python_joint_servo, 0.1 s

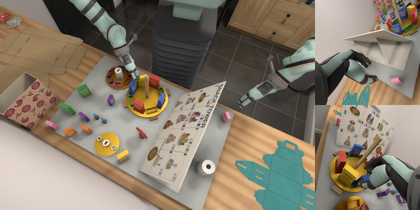R joints 86 68 -127 125 -1 -29 123, 364 -183 133, -6 17 -98, 85 52 4, 36, tips 12 15 105, 20 63 105, 5 63 105. L joints 51 82 -58 108 106 -49 2, 461 289 241, -1 0 -100, -71 71 0, 36, tips 13 -15 105, 21 -63 106, 5 -64 106. Torso joints 356. Base. Camera 831 -9 825, -43 -5 -90, -20 98 4
right.servo_j([1.499, 1.186, -2.214, 2.176, -0.009, -0.504, 2.146])
right.gripper.move(0.036)
right.move_thumb(0.012, 0.015, 0.105)
right.move_index(0.020, 0.063, 0.105)
right.move_middle(0.005, 0.063, 0.105)
left.servo_j([0.889, 1.436, -1.020, 1.885, 1.854, -0.851, 0.029])
left.gripper.move(0.036)
left.move_thumb(0.013, -0.015, 0.105)
left.move_index(0.021, -0.063, 0.106)
left.move_middle(0.005, -0.064, 0.106)
torso.move(0.356)
base.move(0.000, 0.000, 0.000)

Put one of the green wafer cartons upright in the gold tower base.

right.servo_j([1.576, 1.229, -2.305, 2.133, -0.028, -0.458, 2.040])
right.gripper.move(0.035)
left.servo_j([0.890, 1.435, -1.020, 1.884, 1.854, -0.852, 0.030])
